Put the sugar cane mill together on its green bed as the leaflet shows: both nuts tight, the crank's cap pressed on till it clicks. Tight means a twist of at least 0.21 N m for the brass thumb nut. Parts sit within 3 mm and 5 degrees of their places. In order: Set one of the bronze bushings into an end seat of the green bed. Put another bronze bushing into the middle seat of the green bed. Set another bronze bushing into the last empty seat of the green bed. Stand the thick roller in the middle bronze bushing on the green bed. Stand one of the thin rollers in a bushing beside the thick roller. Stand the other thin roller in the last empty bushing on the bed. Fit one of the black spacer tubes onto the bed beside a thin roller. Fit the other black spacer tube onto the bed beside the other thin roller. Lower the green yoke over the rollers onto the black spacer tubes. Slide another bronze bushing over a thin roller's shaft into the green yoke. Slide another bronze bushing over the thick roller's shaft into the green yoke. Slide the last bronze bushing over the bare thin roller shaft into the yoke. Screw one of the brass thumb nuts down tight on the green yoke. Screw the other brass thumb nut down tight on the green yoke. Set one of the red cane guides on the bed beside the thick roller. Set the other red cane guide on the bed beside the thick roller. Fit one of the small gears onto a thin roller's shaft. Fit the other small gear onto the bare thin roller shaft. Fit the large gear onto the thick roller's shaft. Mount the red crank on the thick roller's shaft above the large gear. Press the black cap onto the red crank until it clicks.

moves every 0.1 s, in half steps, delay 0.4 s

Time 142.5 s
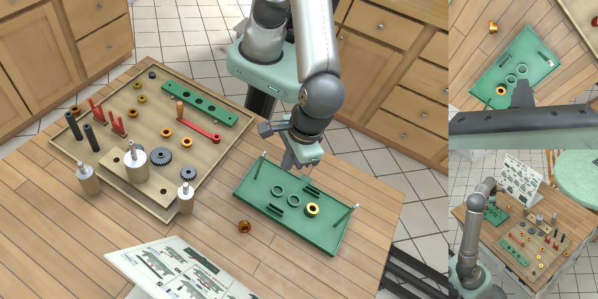C554 R551646345500600501467499595000e538547426

R471502463513444495500
R473500464514444493500
R470500465514446493500
R472500466516446491500
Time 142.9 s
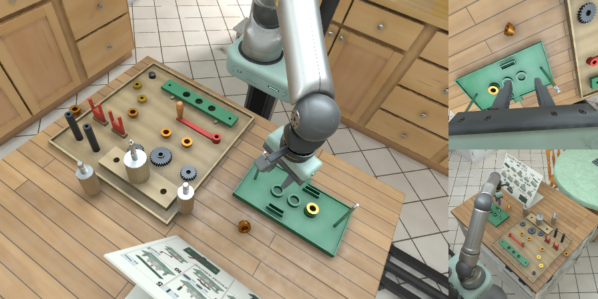C554 R545646338499599511432491573040e533556416

R472500466516446489500
R473500472515446489500
R475504483515448489500
R480526488513458488500
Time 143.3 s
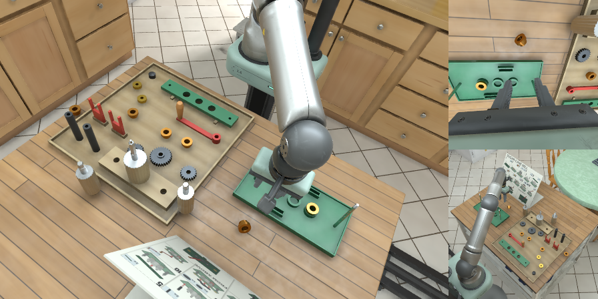C554 R538646330498598521408490537040e530568406

R484554487510470492500
R491572484505482497500
R497576483
R499566485
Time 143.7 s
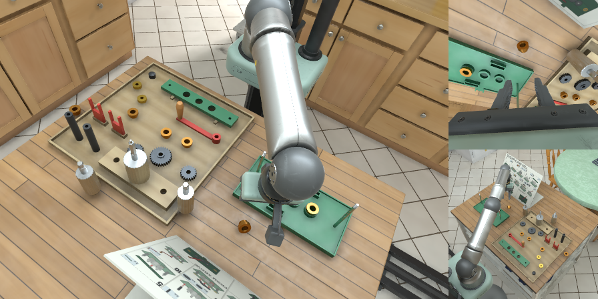C554 R533647324496595531400497497040e531584397

R498550489
R499526494
R500508498
hold
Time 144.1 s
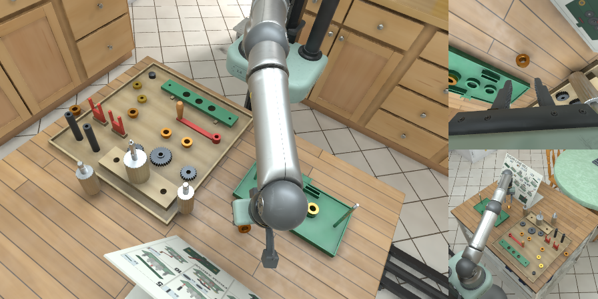C554 R531662321495594534401500486040e533597391

hold
R498520502
R498540502500498498500
R498544500
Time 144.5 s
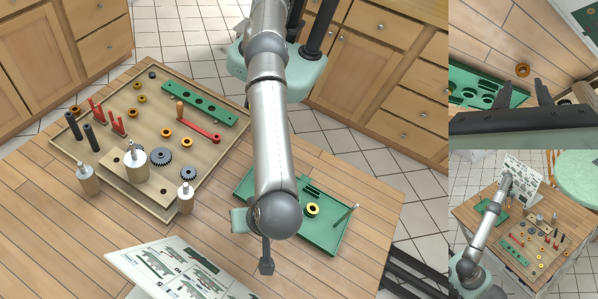C554 R531667320495594534401500486040e534602390

R500536500
R500526500
R500518500
R500510500
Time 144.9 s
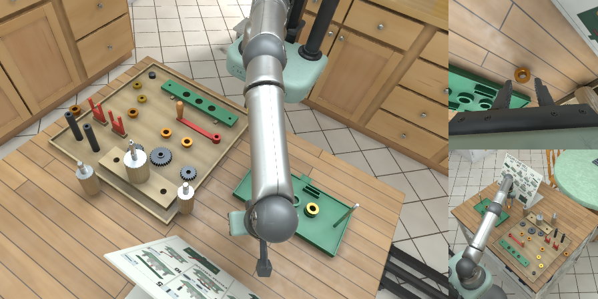C554 R530673320495594534401501485040e533604390

hold
hold
hold
R500500500500500500460
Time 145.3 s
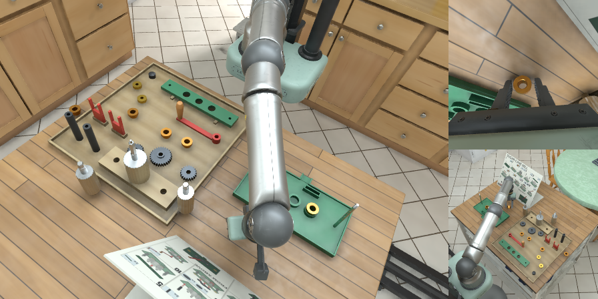C554 R530678320495594534401501485040e533607389

hold
hold
hold
hold
hold
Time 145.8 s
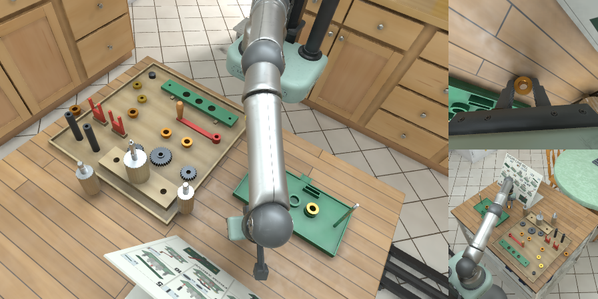C554 R530678320495594534401501485031e533607389

R499472504498500502500
R499450504492500500500e474440519
R494460499474502497500e450408535
R489486492459502492500
R487496491451502492500
R488498489445502491500
R488498489441500490500
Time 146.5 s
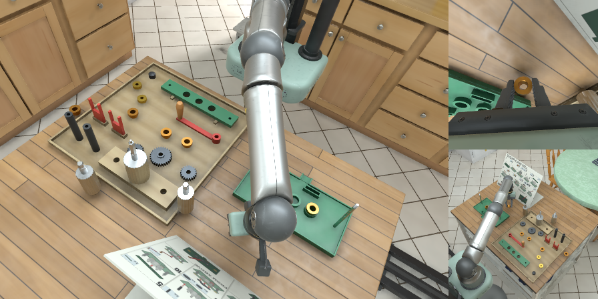C554 R530673321495595531401500485031e530600391

R485494493441500490500
R485494493440500492500
R485494493440500492500
R487496493441500490500
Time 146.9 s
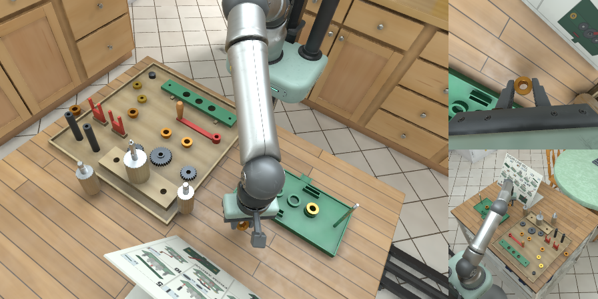C554 R528671319499600502401500487031e518578404

R487498495441500490500
R490512498455498493500
R494528499478500498500
R494532499
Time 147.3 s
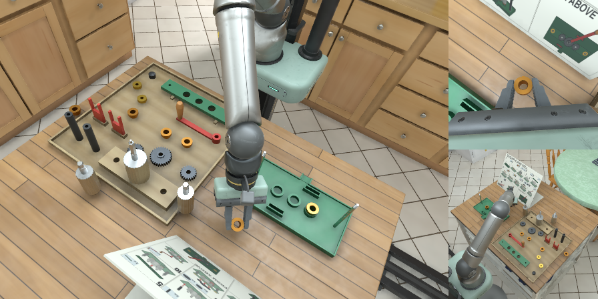C554 R525670317506588453401500486031e512565417

R500514500498500500500
hold
R500502500
hold
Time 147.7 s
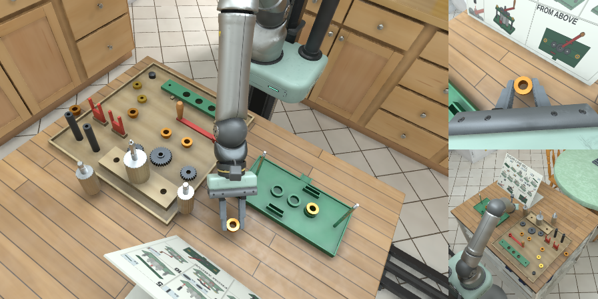C554 R523673317510569428401500486031e517562416

hold
hold
hold
hold
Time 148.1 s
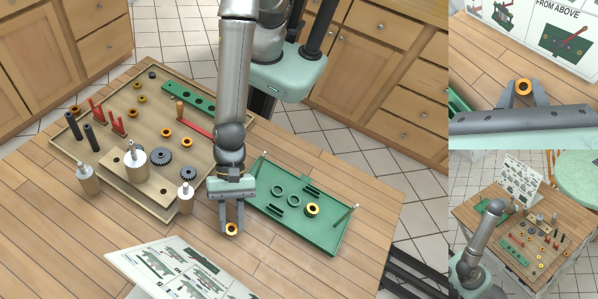C554 R523675317511568427401501486030e517563415

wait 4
R500502500502500500511
hold
R500502500500500500500
hold
hold
hold
R497466524
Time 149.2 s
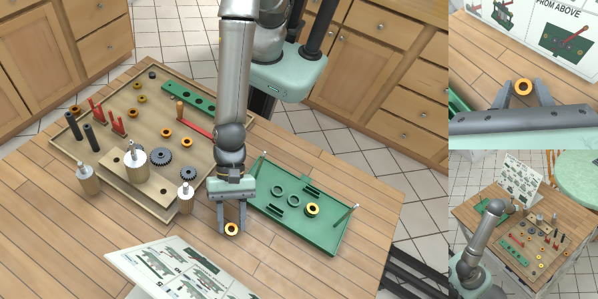C554 R523675317510569428401500486041e517564415

R493432544
R493412533
R498410510
R500406502
R500402502
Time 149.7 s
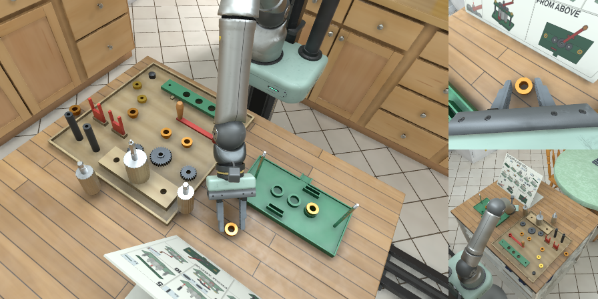C554 R523673318510569428401500486041e517561417

R500402498
R500404498
R500404500
R500406500
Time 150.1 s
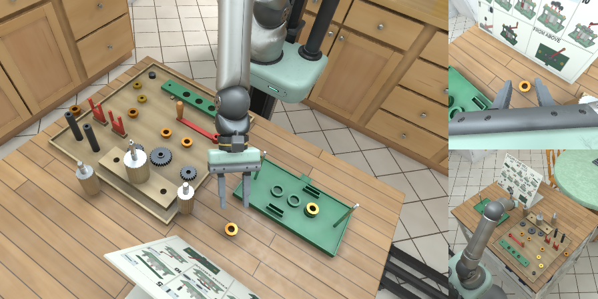C554 R522655323510568428401500486041e513551432

R500404498
R500406498
R500406500
R500412500e494496521
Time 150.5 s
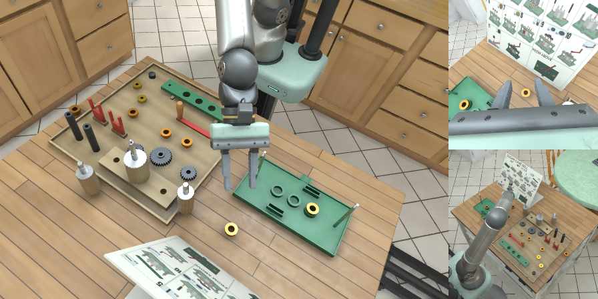C554 R522631323510569428401500486041e506547444

R500446498e494500511
R500484498
hold
hold
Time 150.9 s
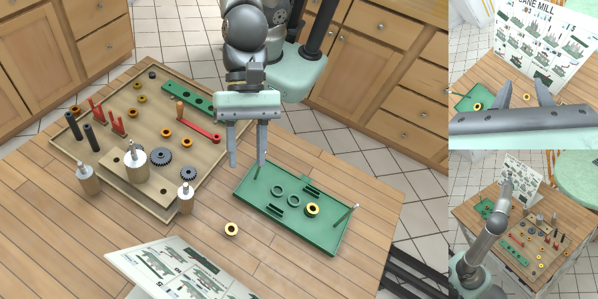C554 R522610323510569428401500486041e504545452

hold
R500504502502500500500
R503516507508502502500
R505530513515502505500e523490488
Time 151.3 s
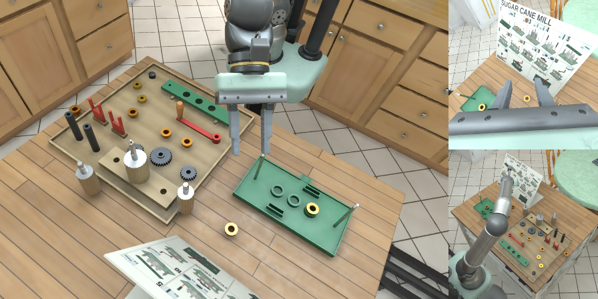C554 R522603323510568428401500486041e503545453

R508540522523504507500e538486485
R508544530529506508500e546484483
R506544540533506509500e554480484
R506538552535508509500e562478488
R508526563537510508500e567478493
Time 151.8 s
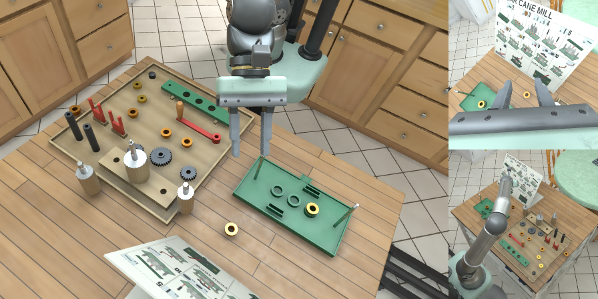C554 R522606325509573432401499487041e505544452

R508512571540512506500e569478500
R507496579538516504500e567478510
R507484585536520501500e562478519
R509474587533520498500e554480523
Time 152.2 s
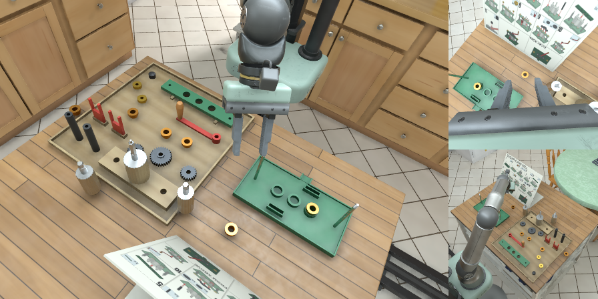C554 R524615332502585448401497490041e517540449

R512468582527518495500e545484528
R516464573524516493500e538488526
R516466560520514492500e530490522
R513472546516510493500e521492518
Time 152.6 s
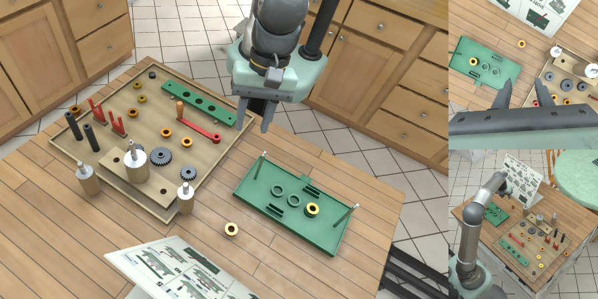C554 R526616350494597477400495502041e531535451

R510480533509508496500
R505490517505504497500
R501496506
hold
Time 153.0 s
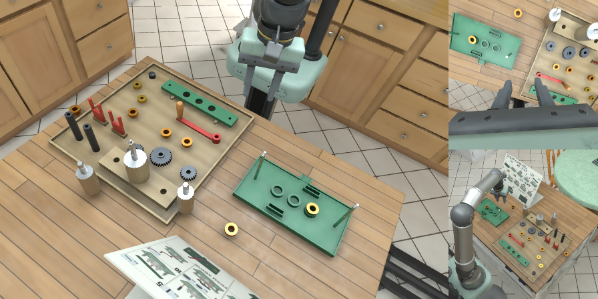C554 R529608366498600495401498513041e540532457

hold
R498522477500498500503
R493546454500496500500
R490566437502494500500
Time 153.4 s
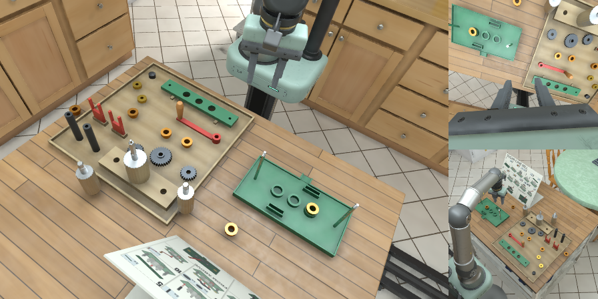C554 R530605371500600500401500517041e542531460

R491576433500494500500
R491582431500494500500
R490584429500494500500
R490584429498492500500
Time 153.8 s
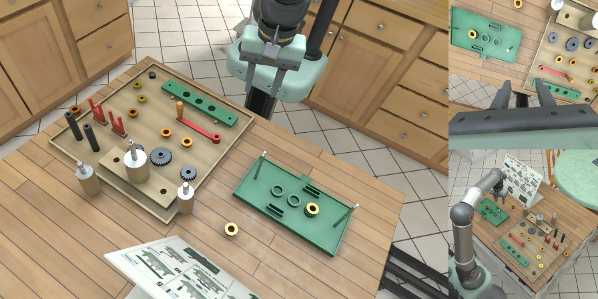C554 R530610366500600500401500515044e540533454

R490584429498492500500
R490582429498494502500
R490582429500494502500
R490582429500492500500
